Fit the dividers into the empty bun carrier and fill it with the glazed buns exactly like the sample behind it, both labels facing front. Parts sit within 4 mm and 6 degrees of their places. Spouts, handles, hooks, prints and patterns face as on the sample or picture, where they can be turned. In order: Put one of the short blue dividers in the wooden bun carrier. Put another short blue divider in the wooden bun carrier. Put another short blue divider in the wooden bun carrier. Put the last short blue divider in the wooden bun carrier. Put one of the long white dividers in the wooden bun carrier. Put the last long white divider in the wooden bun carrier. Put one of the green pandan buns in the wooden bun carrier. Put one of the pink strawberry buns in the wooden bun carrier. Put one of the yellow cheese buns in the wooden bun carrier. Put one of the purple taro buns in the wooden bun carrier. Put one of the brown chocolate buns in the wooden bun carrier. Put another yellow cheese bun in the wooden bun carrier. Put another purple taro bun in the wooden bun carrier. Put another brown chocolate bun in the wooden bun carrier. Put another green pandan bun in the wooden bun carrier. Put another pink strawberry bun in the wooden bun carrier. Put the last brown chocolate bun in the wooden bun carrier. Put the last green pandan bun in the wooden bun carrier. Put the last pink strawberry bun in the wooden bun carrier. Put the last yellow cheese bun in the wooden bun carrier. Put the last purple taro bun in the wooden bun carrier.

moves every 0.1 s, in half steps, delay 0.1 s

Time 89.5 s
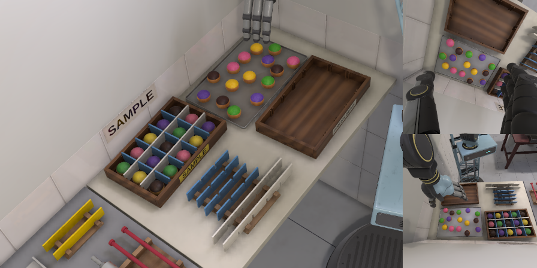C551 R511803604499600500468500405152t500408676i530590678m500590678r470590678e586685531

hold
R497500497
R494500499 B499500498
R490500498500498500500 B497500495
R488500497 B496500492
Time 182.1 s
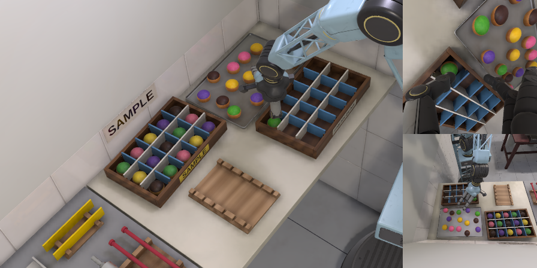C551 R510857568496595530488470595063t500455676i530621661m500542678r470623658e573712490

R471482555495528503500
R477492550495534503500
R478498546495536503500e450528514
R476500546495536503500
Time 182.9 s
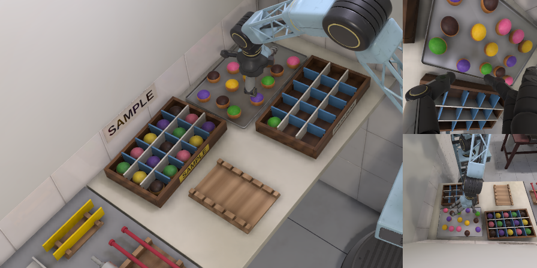C551 R499855589504597522538478590063t500455676i530621661m500542678r470623658e556723499

R478500546496536507500
R479500549496536507500
R478498546498536508500
R478498544498536508500
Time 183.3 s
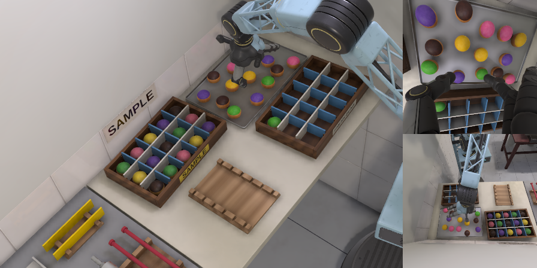C551 R495855599505598518562483576063t500455676i530621661m500542678r470623658e548729504

R478500544498536508500
R479500547499536506500
R479500547501536506500
R478502546500534508500
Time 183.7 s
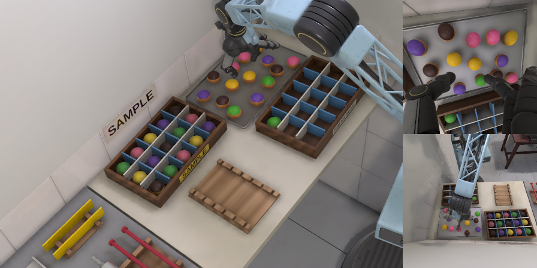C551 R491855607505599515579487559063t500455676i530621661m500542678r470623658e543735509

R478502546500536508500
R479502547500536508500
R478504544500536508500
R478508544502534509500
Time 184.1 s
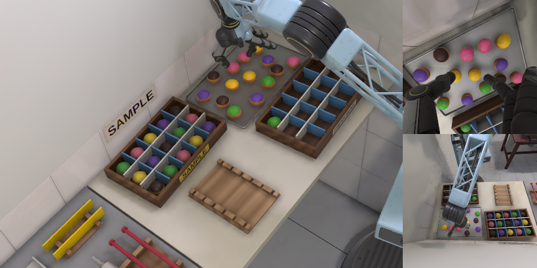C551 R486855617503599514593492536063t500455676i530621661m500542678r470623658e538742514

R478526544503530507500
R481540541503524505500
R488542528502514502500
R495534511
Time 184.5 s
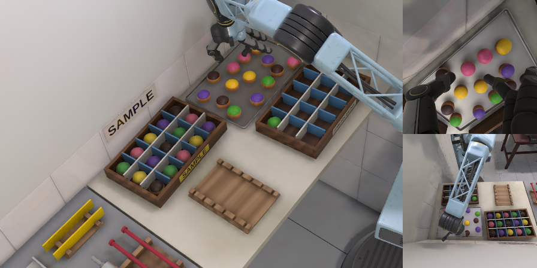C551 R481863626503599514599495515063t500455676i530621661m500542678r470623658e531753522

R500518500
hold
hold
hold
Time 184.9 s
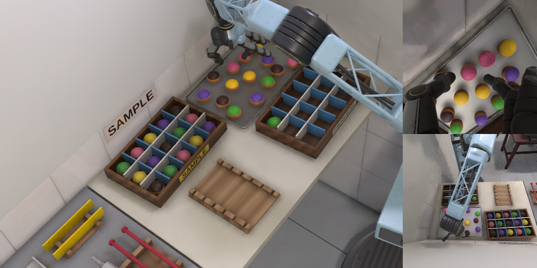C551 R481865626502599514599495515063t500455676i530621661m500542678r470623658e531754522

hold
R500510500t500503500i500504496m500497500
R500520500t500505500m500495500
R500530502
R500534502t500505500m500495500
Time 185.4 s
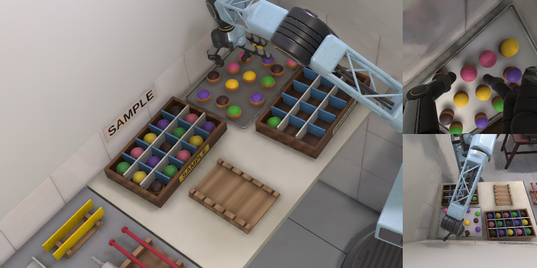C551 R481869626503599514599495515057t500459676i530620661m500539678r470623658e530755523

R500530500t500505500m500495500
R500520500t500505500m500495500
R502508500t500505500m500495500
Rt500505500m500495500
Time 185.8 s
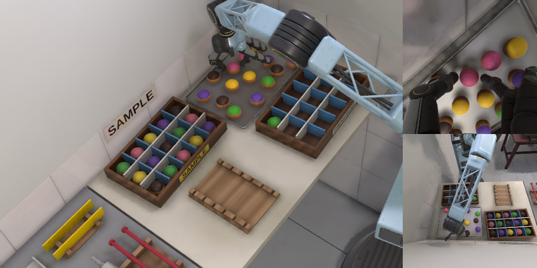C551 R481874627503599514599495515046t500463676i530620661m500533678r470623658e529757524

R500500500t500505500m500495500
Rt500505500m500495500
Rt500501500m500498500
R500498500t500502499i500502498m500495498r500499501
R500490500i500499500r500497503
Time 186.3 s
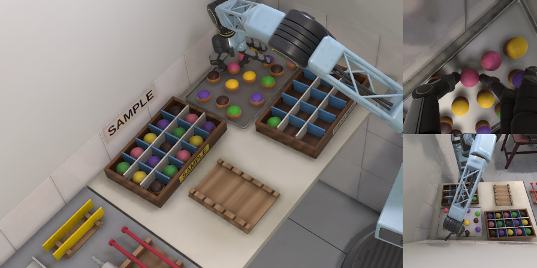C551 R481873627502599514599495515041t500467676i530620661m500531678r470623658e529757524

R500476500t500504499i500499501m500494498r500495504
R500460500i500499500m500496499
R500450500i500501499r500497503
R500456500r500495503
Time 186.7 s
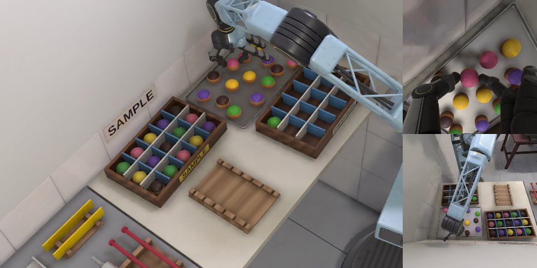C551 R481866627502599514599496515039t500467676i530616664m500529677r470618662e530754523

R500470500i500496503r500496503
R500488500r500499501
R500496500
hold
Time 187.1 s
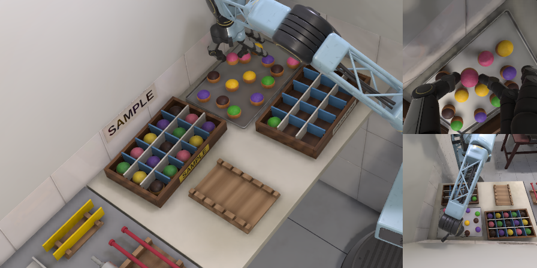C551 R481862627502599514599495515038t500467676i530613666m500529677r470614666e531753522

hold
hold
R502484498
R506466493
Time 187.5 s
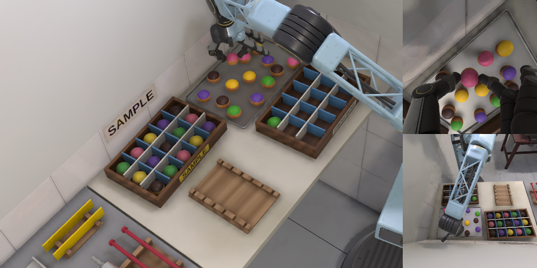C551 R481861627502599514599495515038t500468676i530613667m500529677r470616664e532752522

R523458468498500500500
R542464442494500499500
R554476422494500499500
R562488415492500498500
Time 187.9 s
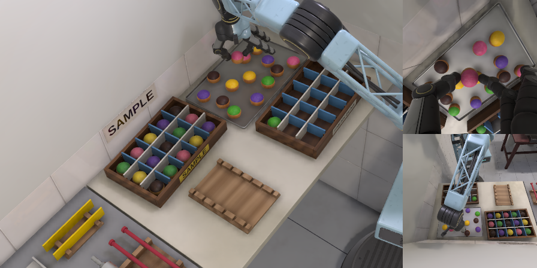C551 R489854616502599512599496515038t500468676i530613667m500529677r470616664e538741514

R565496412492500498500e537446445
R566498412493500496500e539450445
R565500408491500496500
R567500410491502496500
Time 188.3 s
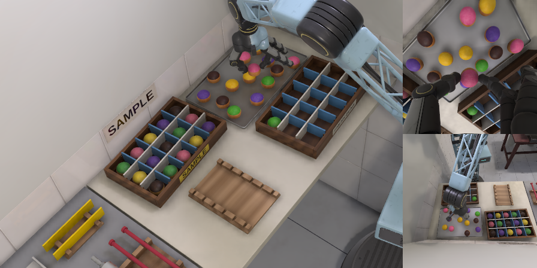C551 R503853597503600507599496516037t500468676i530613667m500529677r470616664e548729502

R566500412493502496500
R565502410492500498500
R560508415492500498500
R555514428495500497500
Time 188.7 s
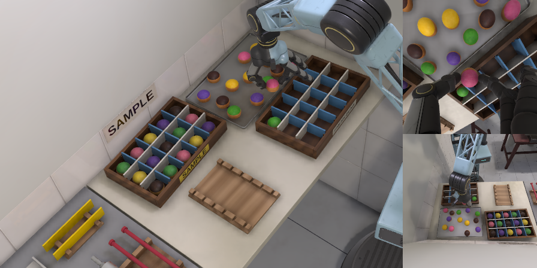C551 R517854578504600502599496515037t500468676i530613667m500529677r470616664e560720494

R536520450
R519522471
R508514490
hold
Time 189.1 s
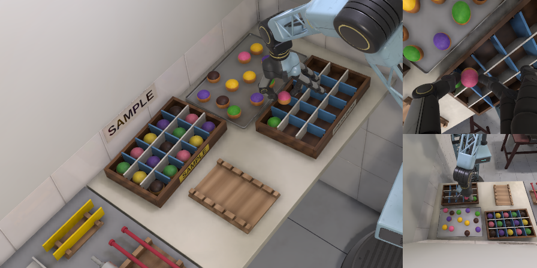C551 R522858571505600501599495515037t500468676i530613667m500529677r470616664e563717491

hold
hold
hold
hold
R499516504t500501500m500498500
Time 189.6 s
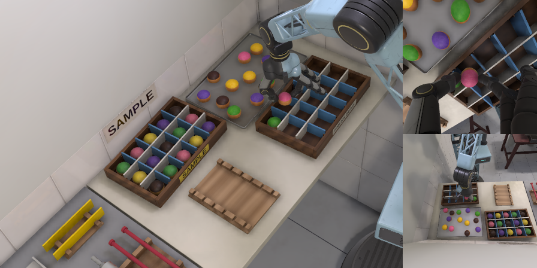C551 R522858571505600501599495515037t500468676i530613667m500529677r470616664e563718491

R500530508t500499500m500500501
R500528508m500501500
R501516504t500499500
Rt500499500m500501499
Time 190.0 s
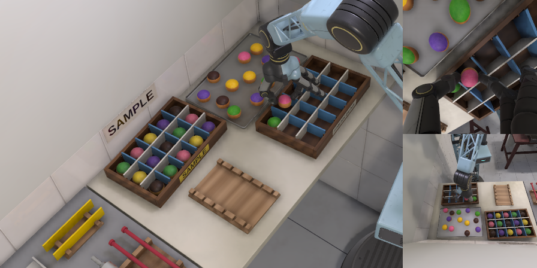C551 R522863572505600501599494515039t500467676i530613667m500529678r470616664e559720493

R500498498t500497500i500506496m500504500r500504497
R504486501501500494500i500509493r500506495
R508476502503500488500i500509492
R516480501503500478500i500507494r500505495
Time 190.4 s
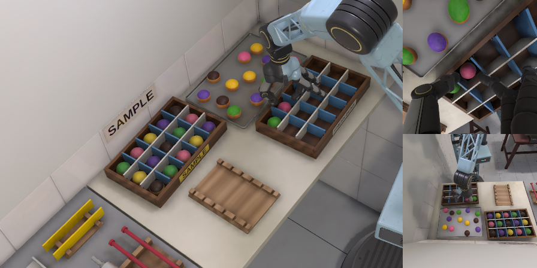C551 R523861572508600501598492515044t500465676i530619662m500532678r470620662e559720491

R528488504505500470500t500499500m500501500r500504497
R529494506505500470500r500503497e463524484
R526498504503500476500i500501499r500504496e472518490
R518498504501500486500r500502498e483512494
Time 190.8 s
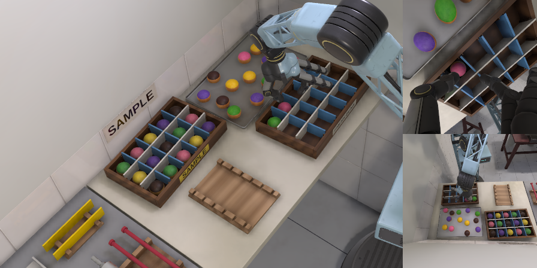C551 R528859573526596504595473515046t500464676i530624657m500533678r470623658e552724488

R504500501501500494500e492506498
hold
hold
hold
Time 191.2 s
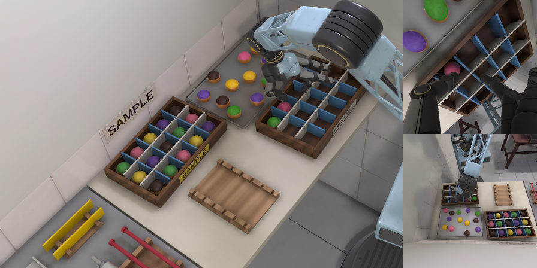C551 R530859573531595505594469514046t500464676i530625657m500533678r470625657e551725487

R488496510t500498500m500503500
R469492520t500494500m500506500
R445490535499502504500t500491500m500509500
R426488549498504508500
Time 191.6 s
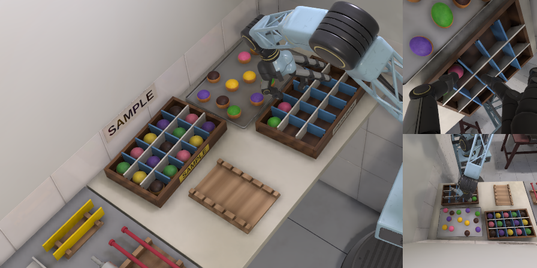C551 R523857577530595504594470514055t500460676i530625657m500538678r470625657e548727490

R413488559497506512500t500495500
R409492560499508514500
R407496561499508516500
R407498561498508518500
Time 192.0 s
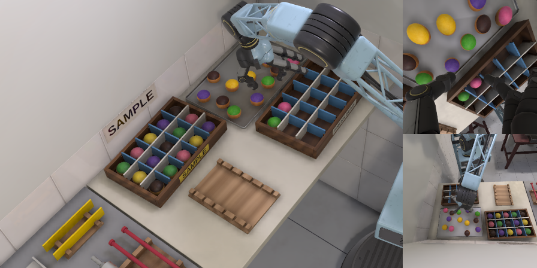C551 R504855590522598502597478509063t500456676i530625657m500542678r470625657e540735500

R406502563500508518500
R409506560500508516500
R417524553501508515500
R433540545499506512500
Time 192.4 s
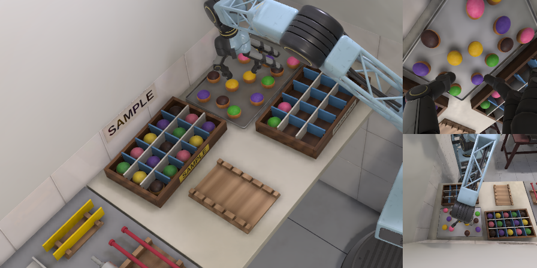C551 R484857602512599500599488503063t500456676i530625657m500542678r470625657e533746511

R461544526
R488536510
R498520500
R500508498502500502500
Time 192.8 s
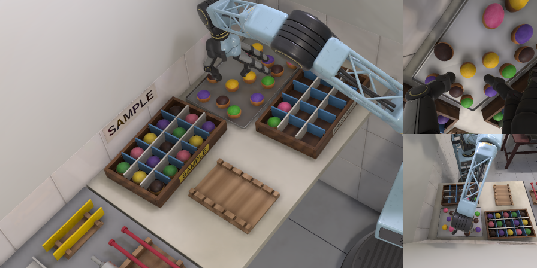C551 R479865605509600499600491502063t500455676i530625657m500542678r470625657e530751516

R500500500
hold
hold
hold
R500510500t500503500m500497500
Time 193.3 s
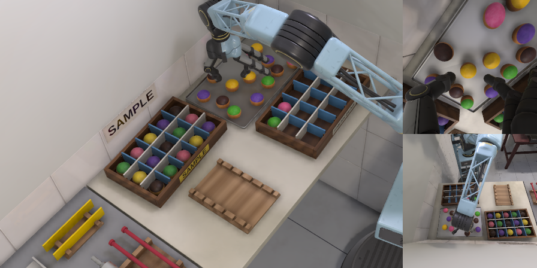C551 R479865605508600500600492502063t500455676i530625657m500542678r470625657e530751515

R500520502t500505500m500495500
R500532502
R500536502t500505500m500496500
R500530500t500505500m500496500
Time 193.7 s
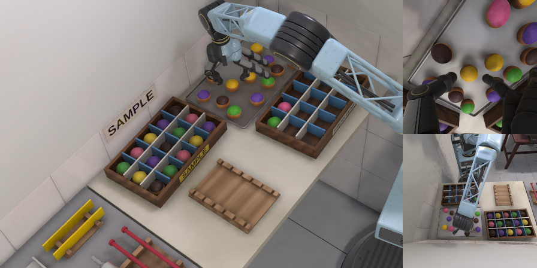C551 R479871606508600500600492502055t500460676i530625657m500538678r470625657e528754516

R502520500t500505500m500496500
R502510500t500505500m500496500
Rt500505500m500496500
Rt500505500m500496500
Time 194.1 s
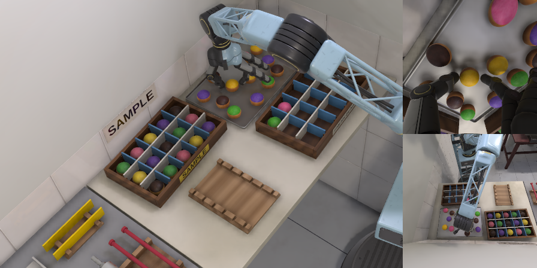C551 R479874606508600500600492502044t500466676i530625657m500533678r470625657e528755517

Rt500505500m500496500
Rt500505500m500496500
R500498500t500502499i500498501r500498502
R500488500i500494505m500496499r500493505
R500476500t500503499i500493506m500494499r500493506
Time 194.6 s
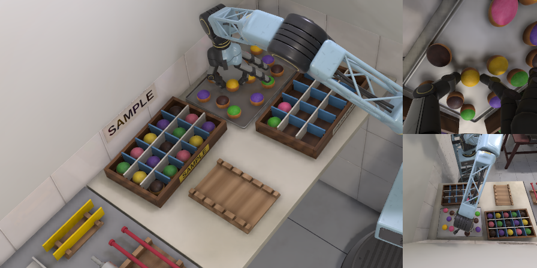C551 R479874606508600500600492502041t500468676i530623658m500532678r470624658e528755517

R500460500r500492506
R502452500i500493505r500494505
R500456500i500493505r500494505
R500470500
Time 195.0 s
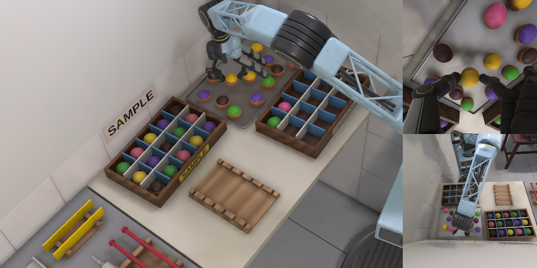C551 R479864606508600500600492502039t500468676i530614665m500531678r470614665e531750515

R498486500
Ri500498501m500496499r500500499
hold
hold
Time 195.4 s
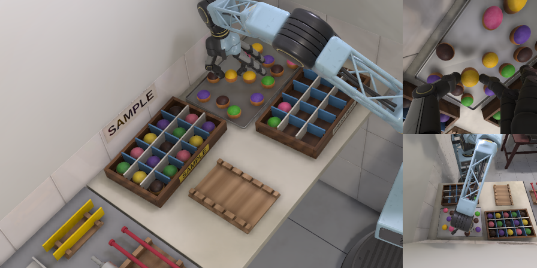C551 R479862606508600500600492502039t500468676i530611667m500530678r470612667e531750515

Rr500499501
hold
hold
R502484498
R509468496
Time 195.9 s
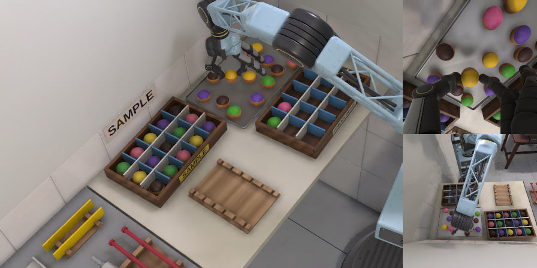C551 R479862606508600500600492502038t500468676i530610667m500530678r470611667e531749515

R538460486500498502500
R567464476500494502500
R589476466500492500500
R598488462500492500500
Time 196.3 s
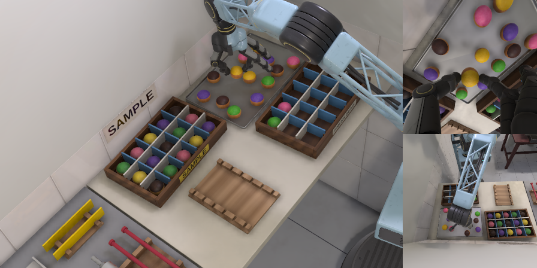C551 R489854602507600500600493505038t500469676i530610667m500530678r470611668e540738510

R603498461500492500500
R605498460500492500500
R603500459498492500500e559448472
R601502461498492500500e559454476
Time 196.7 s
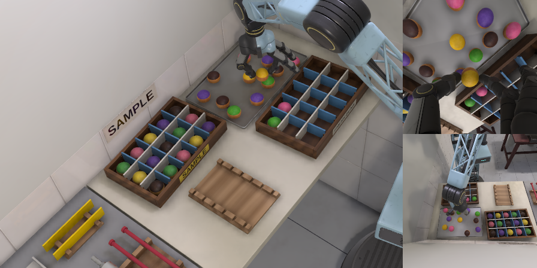C551 R511854594505600501599495511038t500469676i530611667m500530678r470611668e554725503

R594508463498494500500e555460481
R585514468
R558520480500498498500
R529522490
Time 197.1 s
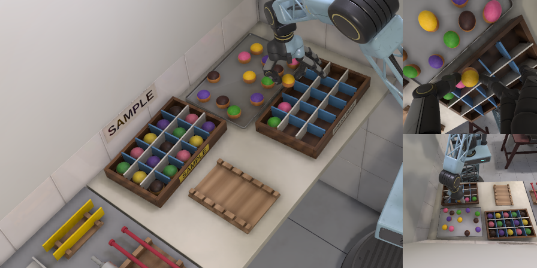C551 R530856586505600501599495515038t500469676i530611667m500530678r470611668e564718501

R509514496
hold
hold
R500500500
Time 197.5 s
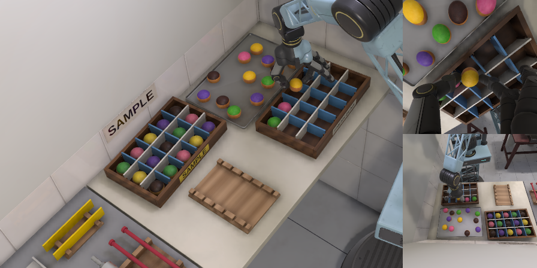C551 R532859586505600501599495515038t500469676i530611667m500530678r470611668e563718501

hold
hold
hold
R500514500t500501500m500498500
R502526500t500501500m500500501
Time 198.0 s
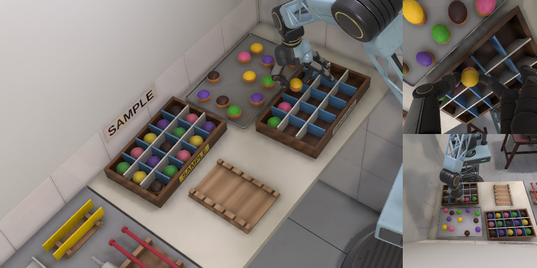C551 R532860586505600501599495515038t500469676i530611667m500530678r470611668e563719501

R502526502t500499500m500501500
R502516500t500499500
Rt500498500m500501499
R500498500t500496500i500505497m500503500r500505496
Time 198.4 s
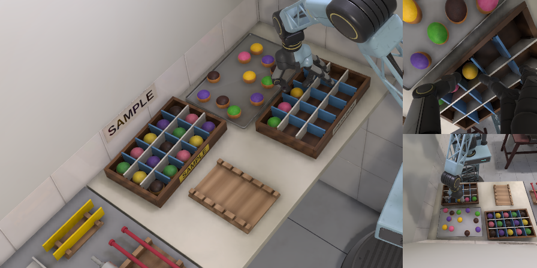C551 R533864586506600501599494515039t500468676i530611667m500531678r470611668e561720503

R502486500501500496500i500509494r500509493
R506478501501500488500i500510493r500511492
R518480502503500476500i500509493r500509493
R528488504505500468500i500506495m500501500
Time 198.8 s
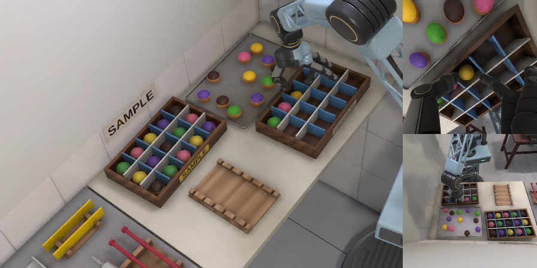C551 R535860586514599502598486515045t500464676i530620661m500533678r470622660e558721500

R530494505505500470500r500503498
R523496505503500478500i500502498
R516498503503500486500r500501499
R508498502501500494500
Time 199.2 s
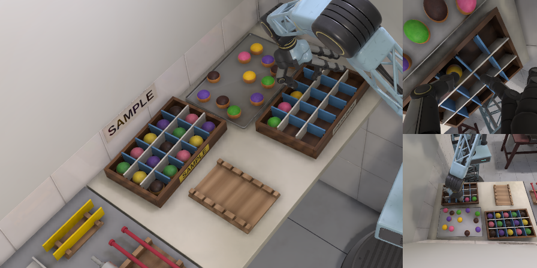C551 R540859587529596504594470515046t500464676i530624658m500534678r470624658e552725496

R500500498
Rr500503497
Rr500503497
hold
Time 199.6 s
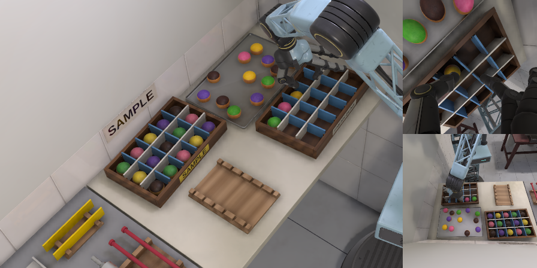C551 R540859587530595505594469515046t500464676i530624657m500534678r470622659e551725496

hold
R506504489t500498500m500502500
R513508476t500494500m500505500
R516512475t500491500m500509500
R513514480
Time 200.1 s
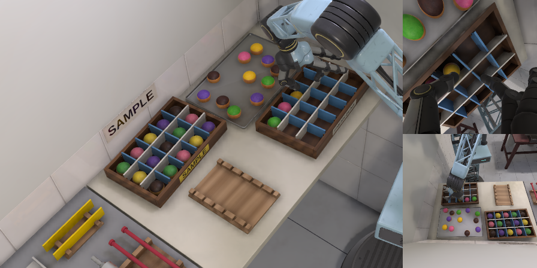C551 R542860584530595505594469515051t500462676i530624657m500536678r470622659e552724494

R506514489m500505500
R501512496
R499508504
R498506510
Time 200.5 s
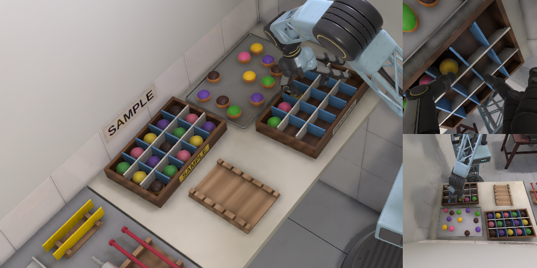C551 R543863582530595505594469515062t500457676i530624657m500542678r470622659e552725494

R499504512
R499502512t500498500
Rt500497501
hold
